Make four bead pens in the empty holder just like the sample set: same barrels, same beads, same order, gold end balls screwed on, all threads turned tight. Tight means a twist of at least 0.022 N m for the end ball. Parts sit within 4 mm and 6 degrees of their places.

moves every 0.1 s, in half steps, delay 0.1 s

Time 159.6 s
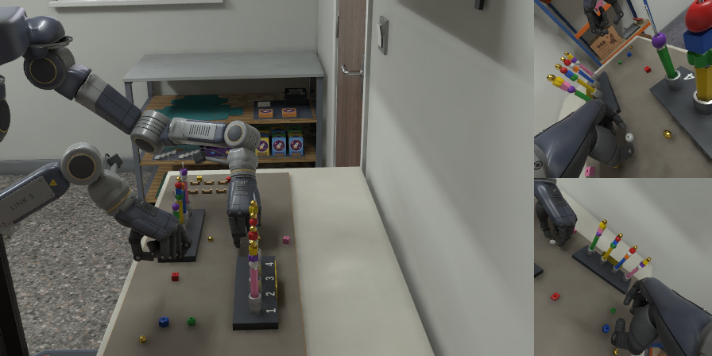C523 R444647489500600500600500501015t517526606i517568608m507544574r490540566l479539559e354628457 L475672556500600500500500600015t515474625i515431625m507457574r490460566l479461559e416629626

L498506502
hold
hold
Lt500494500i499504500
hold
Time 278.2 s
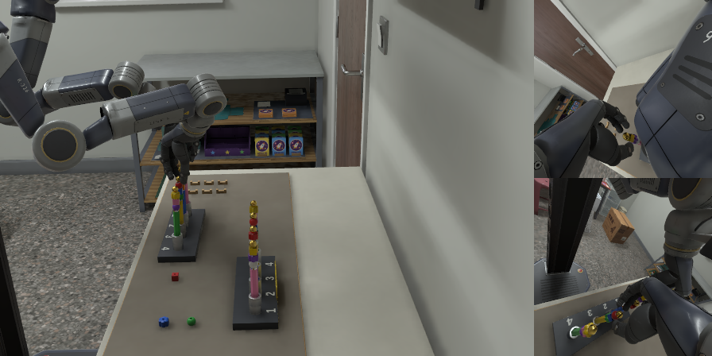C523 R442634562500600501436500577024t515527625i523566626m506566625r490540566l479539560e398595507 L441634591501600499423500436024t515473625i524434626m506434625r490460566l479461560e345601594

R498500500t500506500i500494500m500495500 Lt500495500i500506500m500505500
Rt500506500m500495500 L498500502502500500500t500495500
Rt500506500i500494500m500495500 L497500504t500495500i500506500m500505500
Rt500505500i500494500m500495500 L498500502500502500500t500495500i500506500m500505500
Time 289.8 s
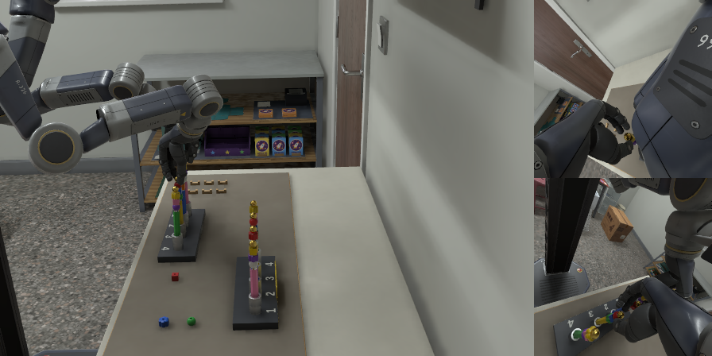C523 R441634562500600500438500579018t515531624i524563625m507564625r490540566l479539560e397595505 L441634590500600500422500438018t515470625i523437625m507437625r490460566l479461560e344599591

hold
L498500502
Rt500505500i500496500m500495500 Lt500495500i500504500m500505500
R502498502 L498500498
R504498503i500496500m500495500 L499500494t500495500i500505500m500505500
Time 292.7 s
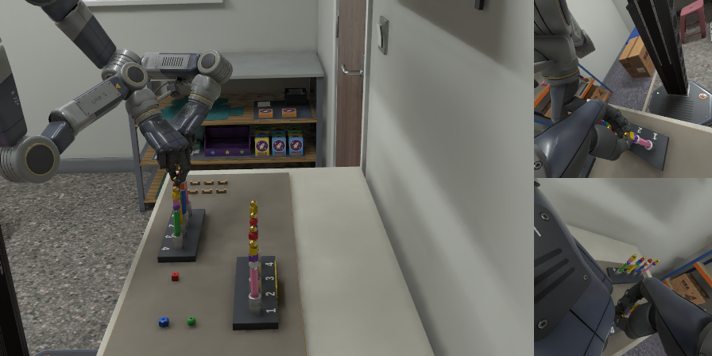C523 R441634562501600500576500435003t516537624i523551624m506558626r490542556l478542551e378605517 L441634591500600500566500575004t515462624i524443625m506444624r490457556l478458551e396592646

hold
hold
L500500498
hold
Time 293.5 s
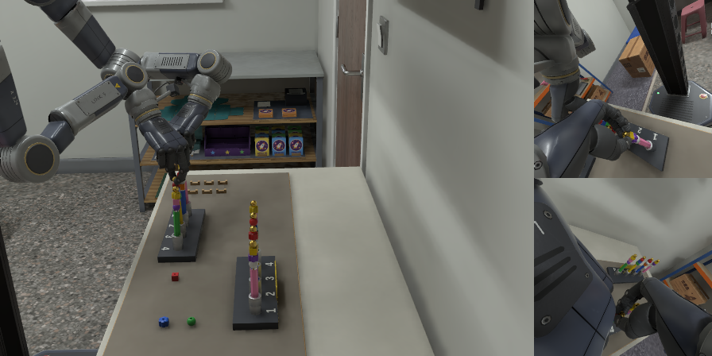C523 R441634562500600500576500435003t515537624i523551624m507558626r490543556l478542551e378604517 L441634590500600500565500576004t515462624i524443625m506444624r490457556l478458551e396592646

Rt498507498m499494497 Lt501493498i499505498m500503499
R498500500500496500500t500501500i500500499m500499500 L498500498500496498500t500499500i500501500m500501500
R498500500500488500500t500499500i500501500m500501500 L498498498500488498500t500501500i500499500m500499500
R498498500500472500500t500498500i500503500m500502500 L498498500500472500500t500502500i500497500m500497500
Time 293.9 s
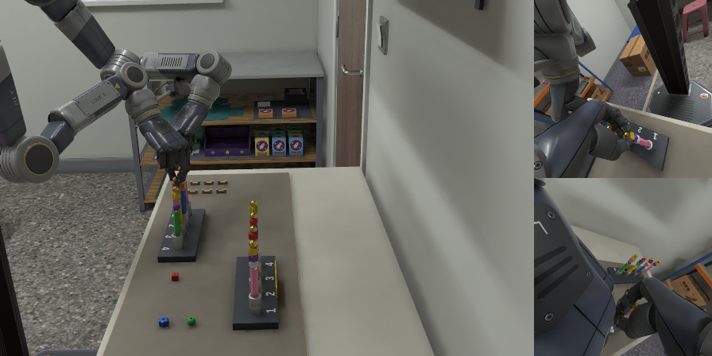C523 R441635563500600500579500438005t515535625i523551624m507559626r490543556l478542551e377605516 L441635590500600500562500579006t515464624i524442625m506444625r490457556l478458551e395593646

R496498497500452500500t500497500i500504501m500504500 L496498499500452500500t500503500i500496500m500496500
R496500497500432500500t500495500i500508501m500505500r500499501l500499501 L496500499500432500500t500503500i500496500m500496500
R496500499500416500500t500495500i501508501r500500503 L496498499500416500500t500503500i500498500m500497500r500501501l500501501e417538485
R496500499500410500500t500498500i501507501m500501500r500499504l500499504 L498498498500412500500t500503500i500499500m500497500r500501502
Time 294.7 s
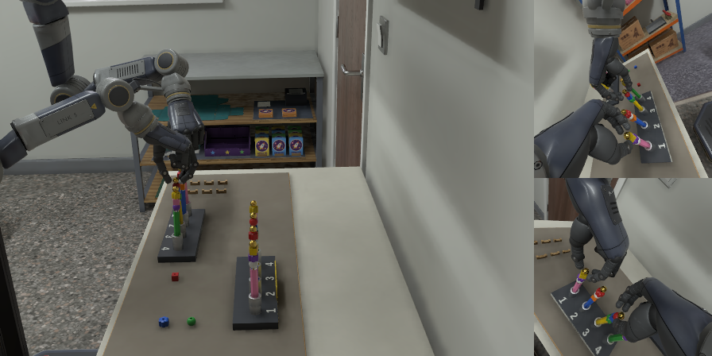C523 R441634563499600500587501548018t515530624i524563625m507564625r490540564l479539557e354607514 L441635590500600500451500587017t515469624i524438625m506437625r490459561l479460555e359607629

R500500498500408498500r500500502l500500502 L498498498500412500500t500501500r500501504
R498500498500410500500r500500502 L498500500500412500500r500500502l500500502
R498500500500410500500e581492468 L496500499502412500500e444490441
R498498500500410500500 L496502499502412500500
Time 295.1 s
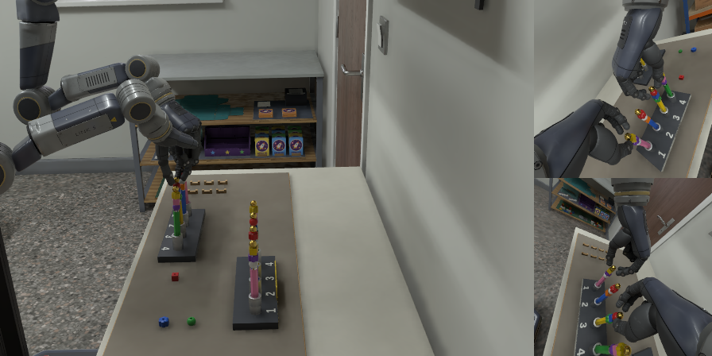C523 R441634563501600500537500593018t515531624i524563625m507564625r490540566l478539559e366606510 L440634590499600499407500536018t515470624i523437625m506437625r490460565l479462558e344606613

R498500498500412502500 L498500498502412500500l500499501
R498500502500416502500 L498500498502418500500e504498489
R498498502500420500500 L498502500502422498500
R498498500500420500500 L496502501502420498500e514492446
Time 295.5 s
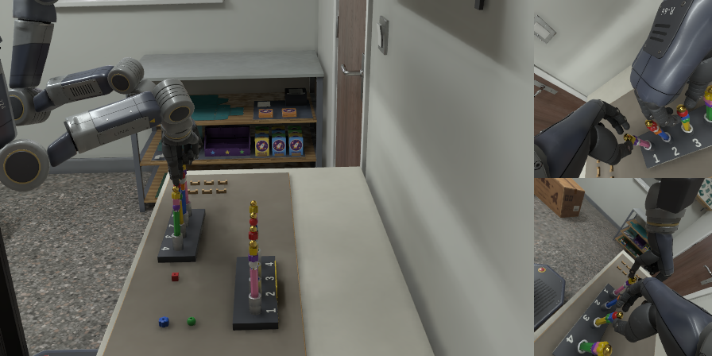C523 R441634562501600500473500596018t515531624i524563625m507564625r490540566l478539559e386601504 L441635590500600500404500473018t515470624i523437625m506437625r490460566l479461559e344605609

R498500500500422502500 L496500501502420500500
R498498500500446502500 L500496500500446500500
hold
L496500501
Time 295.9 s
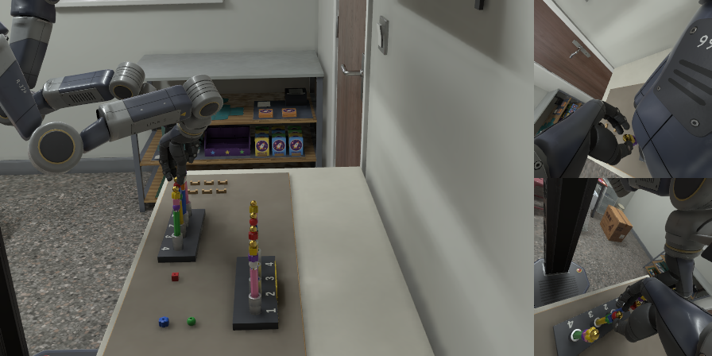C523 R441634562500600500438500578018t515531624i524563625m507564625r490540566l478539559e397595505 L441634590500600500422500438018t515470624i523437625m506437625r490460566l479461559e345601594

hold
hold
hold
hold
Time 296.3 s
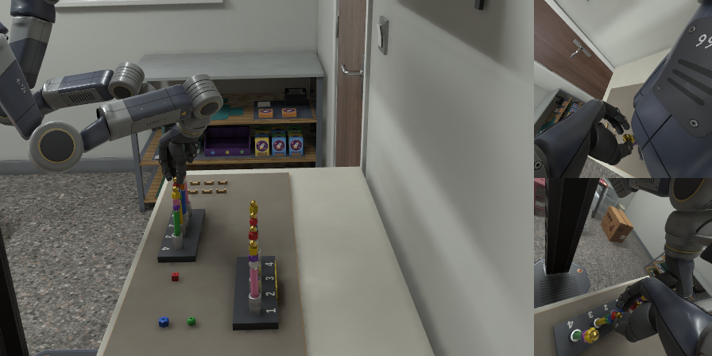C523 R441634562500600500438500579018t515531624i524563625m507564625r490540566l478539559e397595505 L441634590500600500421500438018t515470624i523437625m506437625r490460566l479461559e345601594

hold
R497500495t500504500i500496500m500496500 L494500499t500496500i500503500m500503500
R495500493t500505500i500495500m500495500 L490500500i500504500m500504500
Rt500505500i500495500 L492498500t500496500
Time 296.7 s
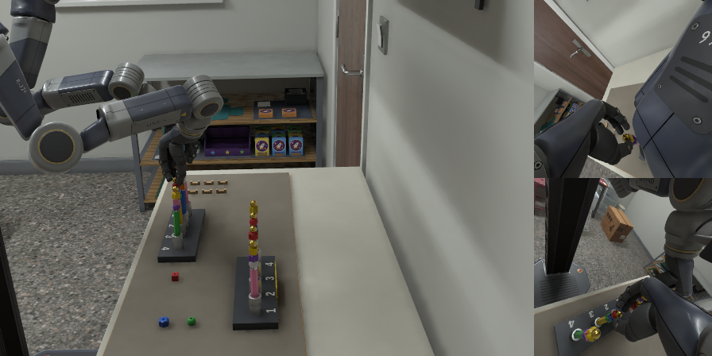C523 R441635561500600500438500579013t515533625i524560625m507561625r490540566l478539559e397595504 L440635590500600500421500438013t515467624i523439625m506439625r490460566l479461559e344601595

R498498500500502500500t500505500i500495500m500495500 L496498501500502498500t500496500i500504500m500504500
R499498504500514500500t500505500i500495500m500495500 L502500502500514500500t500496500i500504500m500504500
R500498508500530500500t499500500i500494500m499500500 L506502503500530500500t500498500i500504500m500504500
R499500506500550498500t500505498i499498499m499499499 L502502502500548500500t500499500i500501500m501500500
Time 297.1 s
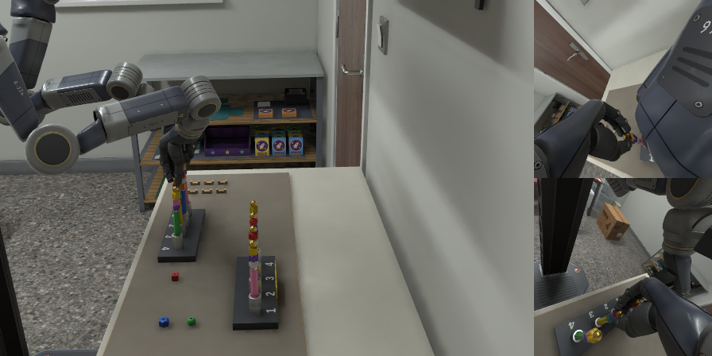C523 R441634562500600500448500585007t515535625i524556626m507558626r490540566l478539559e394597504 L440635590500600500415500448008t515465625i523443626m506443625r490460566l479461559e344603600

R497500504500566498500t501511496i499497498m499496498r500500498l500500498 L498500500500566500500t501494498i500502499m500501499e495516572
R498500502500576500500t503517494i498496497m500493497r500500497l501500497 L498498500500578500500t501488496i499503498m500503498r500500497l500500498e484506542
R498500500500584500500t503515495i498494497 L498498502500584500500t501485495i499506498m499506497l501500497
R498498500500590500500i498493497m500493497r500500497l501501497 L498498502500588500500
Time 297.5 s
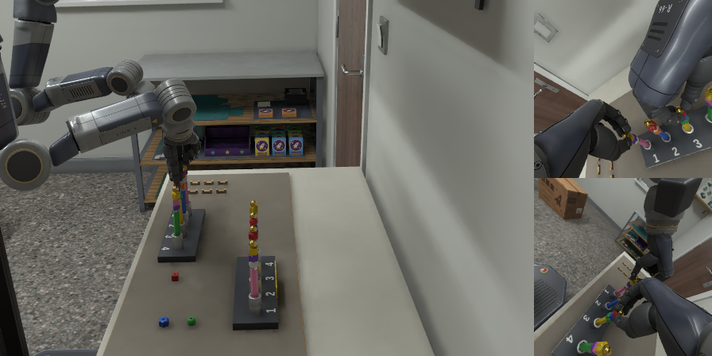C523 R441635562500600500502500600004t515538624i524557625m506558625r490540564l479539557e377604506 L440635590500600501400500502005t515463624i524443625m506443625r490460564l479461558e342605611

R498498500500590500500t502513496r500500497 L500498502500592500500t501488496i499507498m500506497r500500497l501499497
R498500502498590500500l500500498 L500498502498592500500
R498500502498592500500r500500497l500500498 L498500502498592500500r500500497l500500498
R498498502498590500500 L498500502500592500500r500500497l500500498
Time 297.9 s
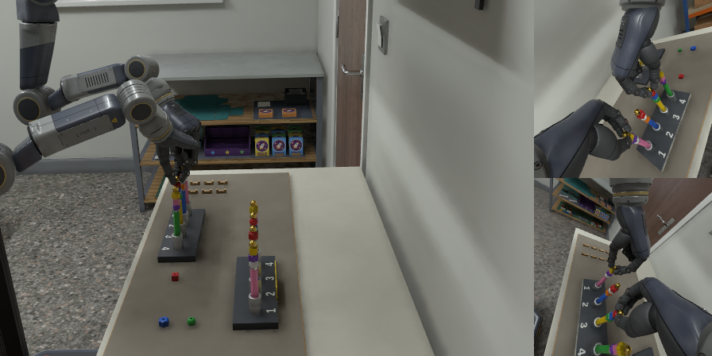C523 R441635562499600500567500575004t515538624i523557625m506557625r490540560l479540554e358607513 L441635590501600500425500566004t516462624i524443625m506443625r490460561l479460555e350607620

R498498502498588498500 L496500499500590502500e585496587
R498500502498588498500r500501497l500501498 L496500499500588502500t500488496r500499497l500499498
R498500502500588500500 L495502503502588502500
R498500502500588500500 L496502501502590502500
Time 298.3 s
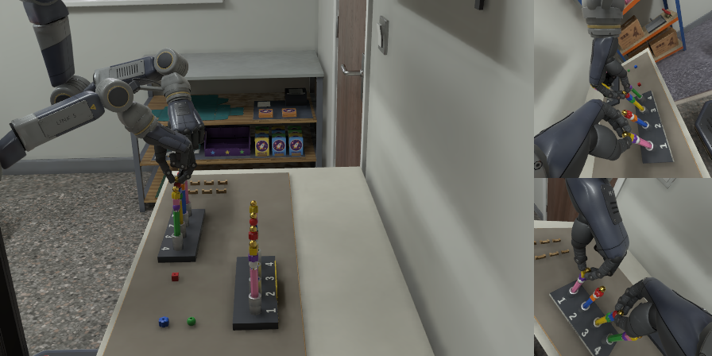C523 R441635562499600500599501517004t515538624i523557625m506557625r490541557l479541552e355607513 L441634590501600501483500599004t516462624i524443625m506443625r491459557l479459552e370604638

R500500502498590500500 L498502502500590502500r499499499l500499499
R500500500498592500500r499501499l500501499 L498502502500590502500
R498500500498592500500 L496500501500592502500
R498498500500578500500 L496500501500578500500r500499499
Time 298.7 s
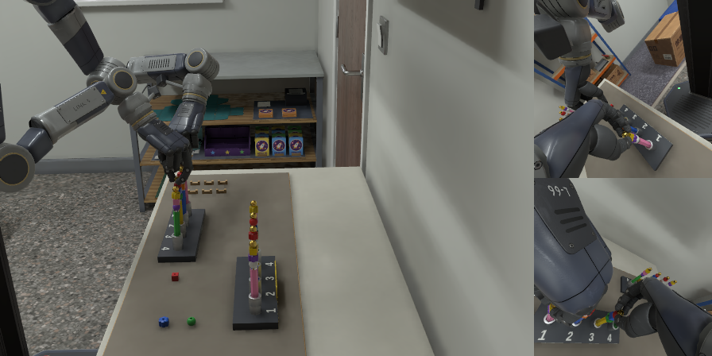C523 R441635562501600500586500450004t515538624i523557625m506557625r490542556l478542551e373606514 L441635590500600500551500586004t516462624i524443625m506443625r490458557l478458551e391595646

R498496500500542502500r500502499 L498498502500540500500
L496498499
L496498499500500500500
hold
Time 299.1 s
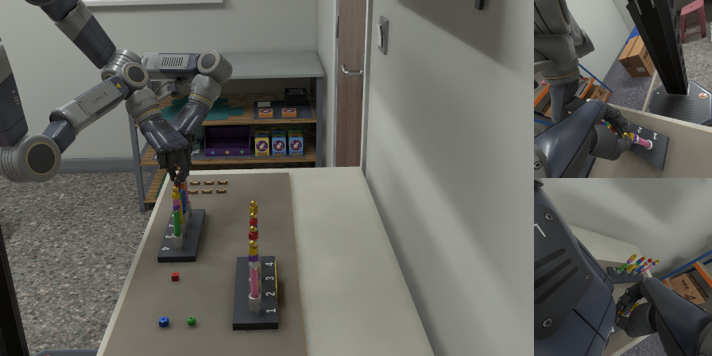C523 R441634562500600500576500435004t515538624i523557625m506557625r490543555l478542551e379604517 L441634590500600500565500576004t516462624i524443625m506443625r490458556l478458551e396592645

R498500500 L498500500
Rt501511496i499494498m500494497 Lt500490497i499506498m500505498r500499500
R498500500500498500500t500505498i500497499m500498499 L498500500500498500500t500496499i499502499m500502499
R498498500500494500500t500499500i500501500m500501500 L498498500500494500500t500501500i500499500m500499500r500501500
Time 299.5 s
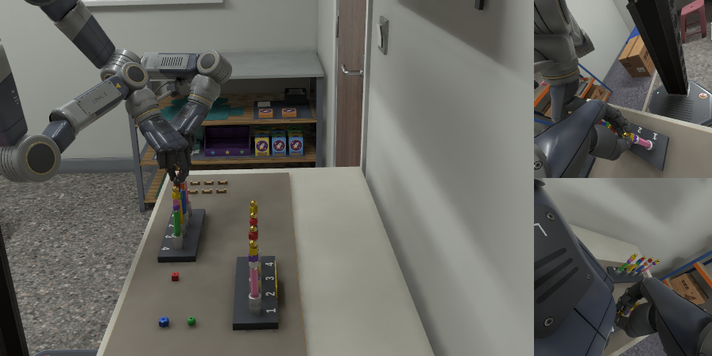C523 R441635563500600500576500435005t515537624i524557625m506557625r490543555l478542551e379604517 L441635590500600500565500576005t516463624i524443625m507443625r490457556l478458551e396592645

R498498498500480500500t500498500i500502500m500502500 L498498500500480500500t500502500i500498500m500498500r500501500
R498500498500462500500t500497500i500503500m500503500 L498498500500462500500t500503500i500497500m500497500
R496500499500442500500t500496500i500504500m500504500 L496500499500442498500t500504500i500496500m500496500e444528504
R496500499500422500500t500495500i500505500m500505500r500498504l500498503 L496500497500422498500
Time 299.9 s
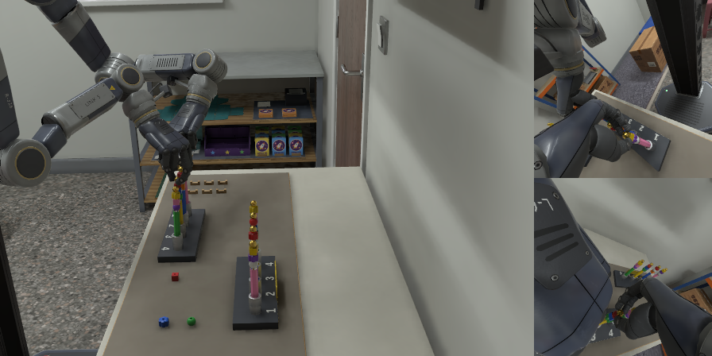C523 R441635563499600500591501459011t515534624i524560625m506561625r490543555l478542551e371606513 L441635591500600500541500591011t515466624i524440625m507440625r490458556l478458551e388596646

R496500499500412498500i500503500m500503500l500499503 L496498497500412500500t500503500i500497500r500500503l500501501
R496498499502410498500r500498507l501498506 L498498500500412500500m500499500r500501504l500502505
R498498498502410498500r500500504l500499504 L498498500500412500500r500503505l500501504
R502498498500410498500r500500503l500500503 L500498498500410500500t500501500m500499500r500501506l500501503
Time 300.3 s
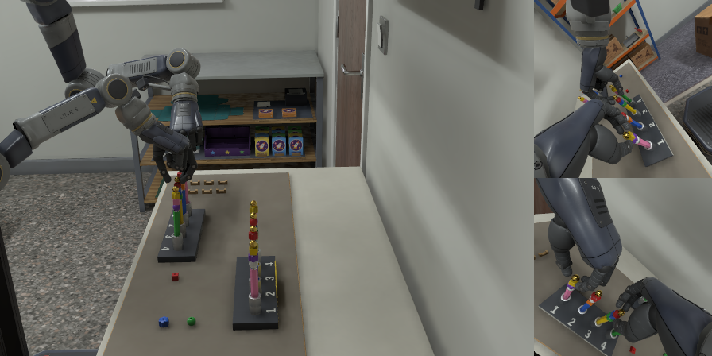C523 R440635563499600500597501526018t515530624i524563625m506564625r490541562l478540556e354607513 L440635590500600500475500597017t515469624i524437625m507438625r490459560l478460555e367605636

R502498498500412498500r500500502l500500502 L500500498500410500500l500500502
R500500498502410498500r500500502 L498500500502412498500r500499503
R498500498502410500500r500500502 L498500500502412498500r500500502l501500502
R498498500500410500500r500500502l501500501e575494469 L498500500502412500500r500500502
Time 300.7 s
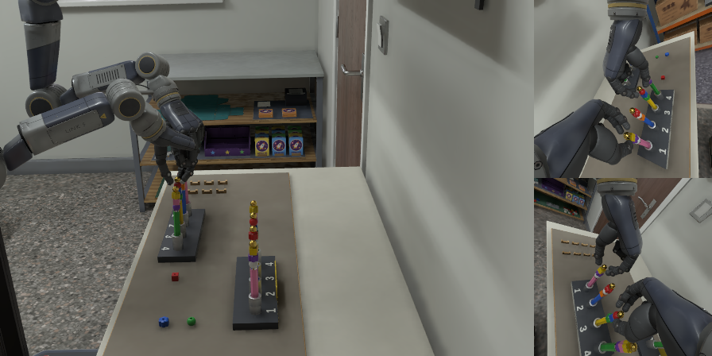C523 R441635562500600500559500581018t515530624i524563625m506564625r490541564l478540558e360607512 L441635591500600500419500558018t515469624i524437625m507437625r490460565l478460557e349607618

R498498500500410500500 L496500497502412500500l500500502e455488449
R498500498500410502500r500499501 L496500497502412500500l500500502
R498500500500412502500r500499501l500499501 L498500498502414500500
R498500500500416500500 L498502498502418498500e513500486
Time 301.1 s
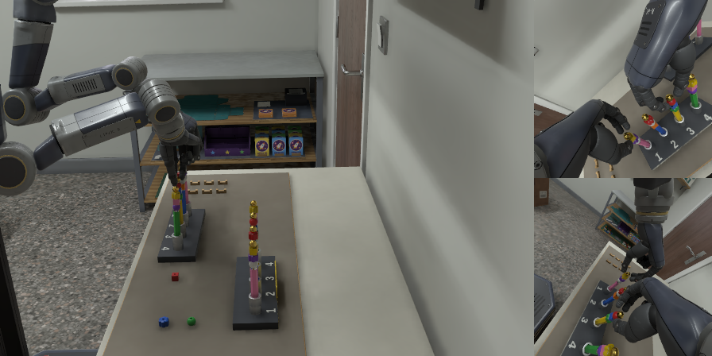C523 R441635562500600500495500600018t515530624i524563625m506564625r490540566l479540559e380603505 L441634590499600500400499495018t515469624i524437625m507437625r490460566l478460559e342605610

R498500500500416500500 L496502501502418498500
R498498500500416502500 L496500501500416500500
R498498500500436502500 L498498500500434498500
R498498500502470500500 L500496498502468498500
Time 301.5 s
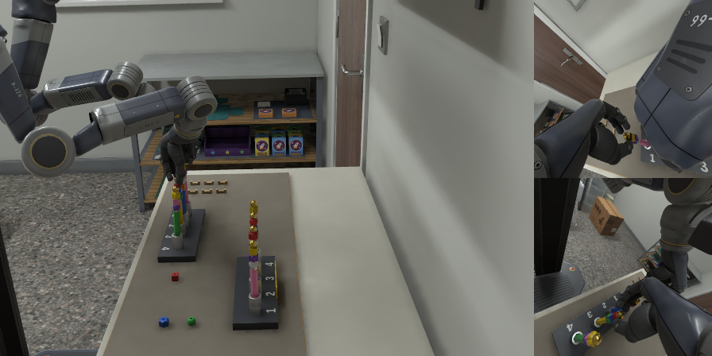C523 R441635562500600500441500581018t515530624i524563625m506564625r490540566l478539560e397595504 L441635590500600500420500441018t515469624i524437625m507437625r490460566l478460559e345602596

hold
hold
hold
hold
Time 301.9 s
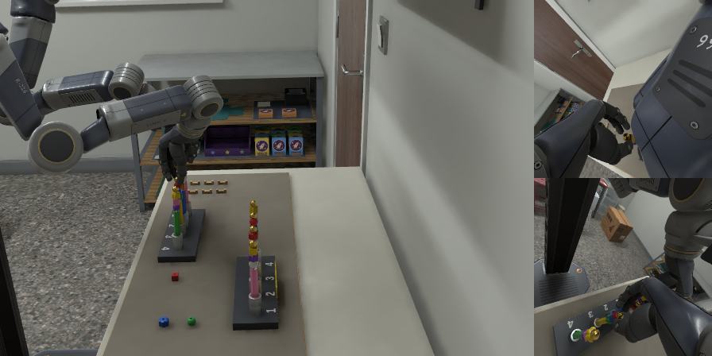C523 R441634562500600500438500579018t515530624i524563625m506564625r490540566l478539560e397595504 L441634590500600501422501438018t515469624i524437625m507437625r490460566l478460559e345601594

hold
R498500502 L496500501
L496500501
R496498501
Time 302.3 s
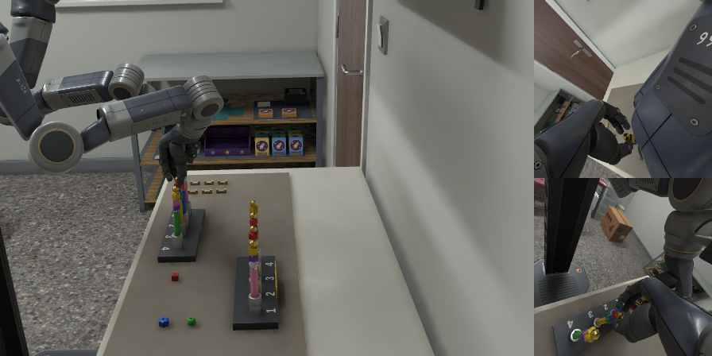C523 R441635562500600500438500579018t515530624i524563625m506564625r490540566l478539560e397595504 L440635590500600501422501438018t515469624i524437625m507437625r490460566l478460559e345601595

hold
hold
R500500500t500504500i500496500m500496500 L498498498t500496500i500504500m500503500
R502500500t500505500m500495500 L499498496i500505500m500504500
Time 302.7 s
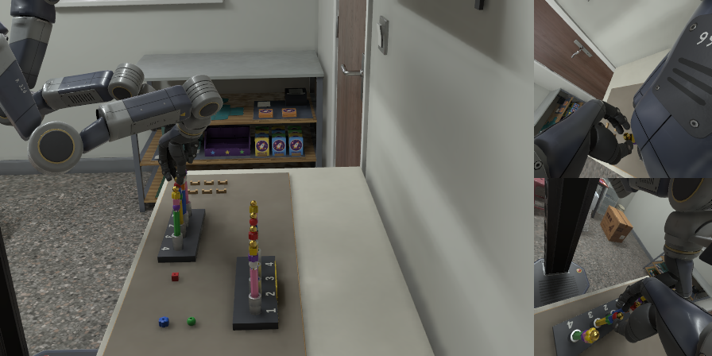C523 R441635562500600500438500579017t515531624i524562625m506563625r490540566l478539560e397595504 L441634590500600501422501438017t515469624i524437625m507437625r490460566l478460559e345601594

R502498500i500495500m500495500 Lt500496500m500504500
R500498500498502500500t500504500i500495500m500495500 L498500502498504500500t500496500i500505500m500504500
R496498501498514500500t500504500i500495500m500495500 L497500504498516500500t500496500i500505500m500504500
R493500503500530500500t499500500i500495500m500499500 L497500506500530500500t499501500i500505500m500499500
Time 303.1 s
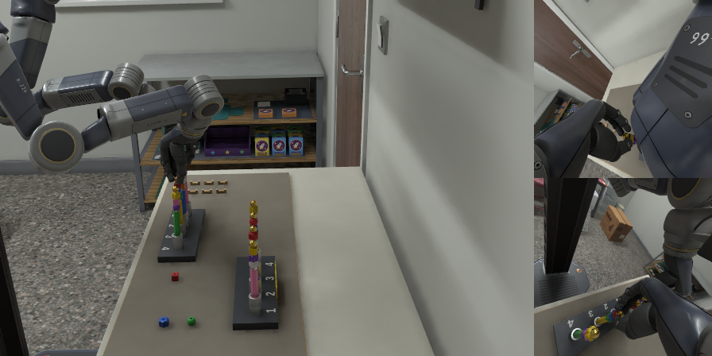C523 R441635562500600500442500581008t515535625i524556626m506558626r490540566l478539560e396595504 L441634590500600500418500442008t516465625i524444626m507441625r490460566l478460559e345602596

R494500501500550500500i499494500 L495502505500550500500i500506500m500499500
R496500501500568500500t500507498i499498499m500496498r500500499 L496500501500568500500t500496499i499501499m500502499e487514567
R498500502500580498500t502514496i499498498m499493497r500500497l501501498 L500498502500580500500t501489497i499503498m499506498r500500498l501500498e482502531
R498500500500586498500t503518494i499497497m499491496 L498498502500586500500t501484495i498504497m499508497r500500497
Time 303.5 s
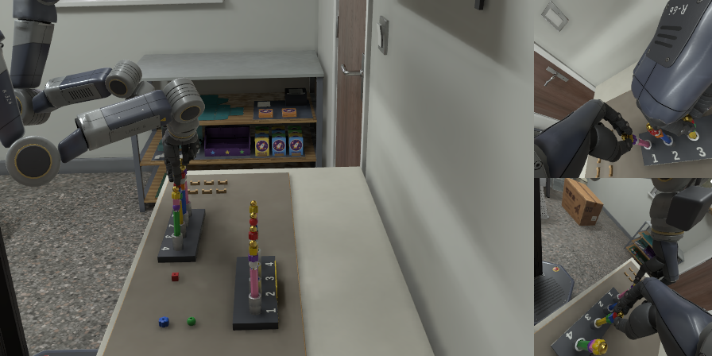C523 R441635563500600500487500599006t515535625i524554625m506557626r490540565l479539559e382602504 L440635590499600500401500487005t515464624i524448625m507441625r490460566l479460559e342604609

R498498500500590500500i499495498r500500497l501500497 L498498502500590500500m499508497l501500497
R498498502500592500500t501514495i498494498r500500497l500500498 L500498502500592500500r500500497
R500500502498592500500r500500497l500500498 L500498502500592500500t500488496m500509496r500500497l500500498
R500500502498590500500i498493497r500500497l500500498 L498500502498592500500l500500498
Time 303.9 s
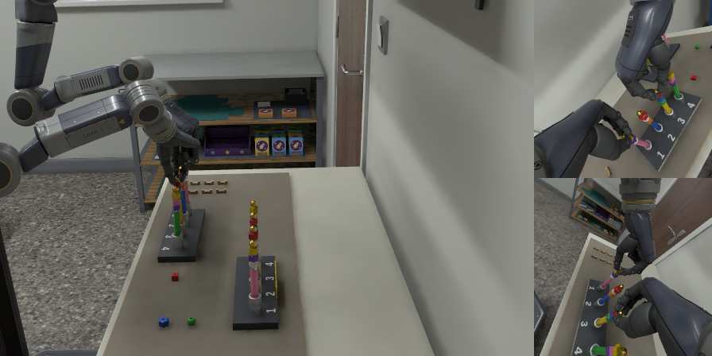C523 R441635562499600500554500584004t516537624i524555625m506557625r490540561l479540556e362607511 L441635590500600501415500553002t516462624i523448624m506441625r490460562l479460556e347606617

R498500502500590500500 L498500502498592500500r500500497l500500498
R498500502500588498500t499513495r500501497l501501498 L496500501500590502500
R498498502498588500500 L496502501502588502500t499488496r500500497l500499498e591486590
R498498502498588500500r500501498l500501498 L496502501500588502500
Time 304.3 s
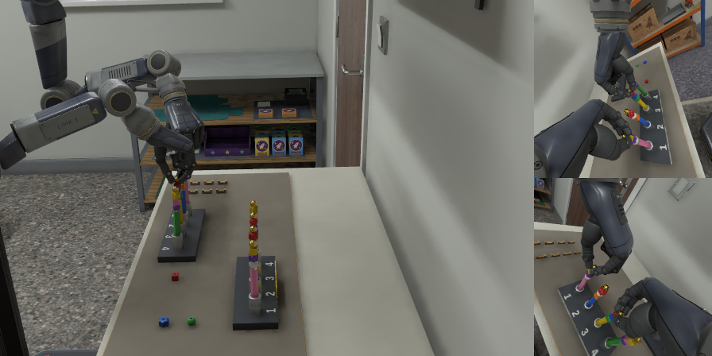C523 R441635562499600500595501531004t516537624i524555625m506556625r490541559l479540554e353607514 L441634590501600500469500595002t516462624i523449624m506441625r491460559l479460554e365606634

R498500500498588500500 L497502504500588502500
R498500500498590500500r499501498l500500498 L496502501502590502500i499502499r499499498l500499498
R500500500498592500500 L496502501502592502500
R500500500498592500500 L498500502500592502500
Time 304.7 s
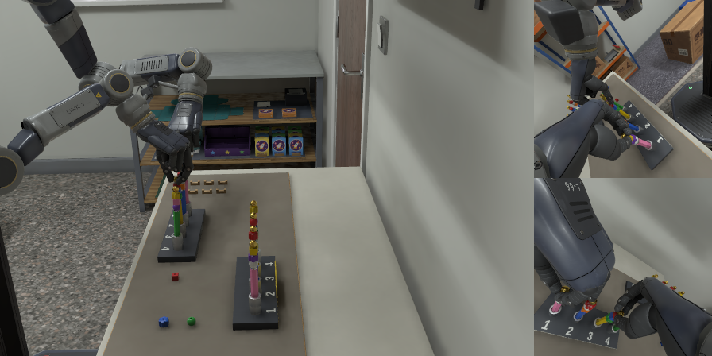C523 R441635563500600500593500464004t516537624i524555625m506556625r490541557l479541552e368606513 L440635590500600500537499593003t515462624i523448624m506441625r490459557l478459552e386597645

R498498500500574500500r500502499l500501499 L498500502500574500500r500498499
R496496501500538502500 L498498502500536500500
hold
Lt498493497i501500500m500508496
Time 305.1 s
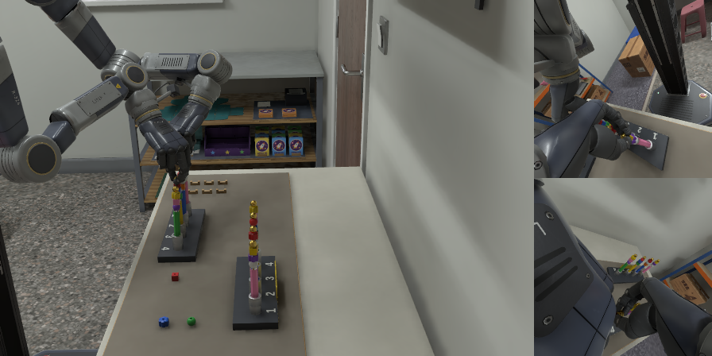C523 R441635563500600500575500434004t516537624i524555625m506556625r490543556l478542551e379604516 L441635591500600500566500576003t515462624i523448624m506441625r490458556l478458551e396592645

L496500499
hold
R500500498t498514496 Lm499507497
R500500498 L500500498
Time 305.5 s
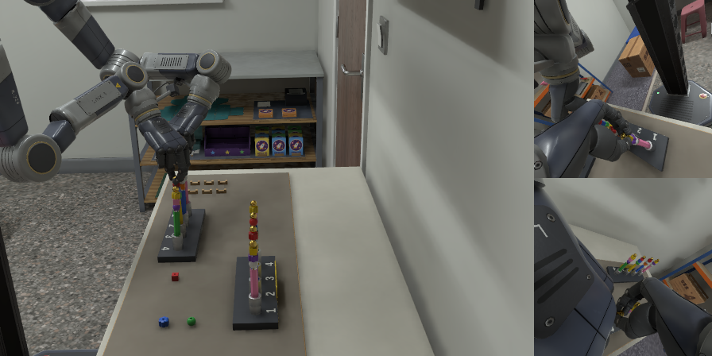C523 R441635563500600500576500435004t516537624i524555625m506556625r490543556l478542551e379604516 L440635591500600500565500576004t515463624i524448624m507441625r490458556l478458551e396592645

R498500498
Lt499490497m500508497
Li499502499
hold
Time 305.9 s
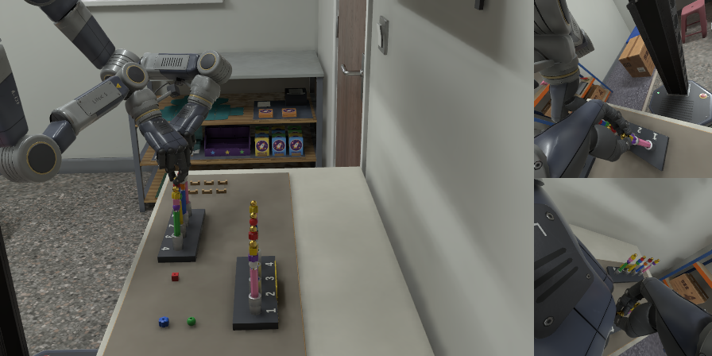C523 R441635562500600500576500435004t515537625i524554625m506557625r490543556l478542551e379604516 L441635590500600500565500576003t515463624i524448624m507441625r490458556l478458551e396592645

Rt499511496i499495498m500494497 Lt499492498m499507497
R500498500500498500500t500504499i500498500m500498499 L498498500500498500500t500497499i500501500m499503499
R498498500500492500500t500499500i500501500m500501500 L498498500500492500500t500501500i501499500m500499500
R498498498500478500500t500498500i500502500m500502500e485504485 L498500500500478500500t500502500i501497501m500498500
